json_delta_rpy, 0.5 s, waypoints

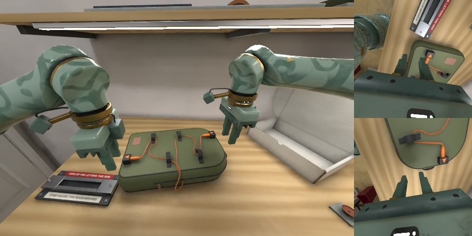R 516 -170 999, 1 0 -100, 99 14 1, 32. L 424 167 999, 0 0 -100, 99 14 0, 32. Base. Head 0 32. Camera 219 0 1254, 85 0 -53, 0 -100 0

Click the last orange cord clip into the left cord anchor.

{"right": {"position": {"x": -5.6, "y": -3.2, "z": 0.7}, "rotation": {"roll": 0.2, "pitch": 0.5, "yaw": 0.6}}, "left": {"position": {"x": -4.4, "y": 2.4, "z": 0.2}, "rotation": {"roll": 0.1, "pitch": 0.1, "yaw": -0.1}}}
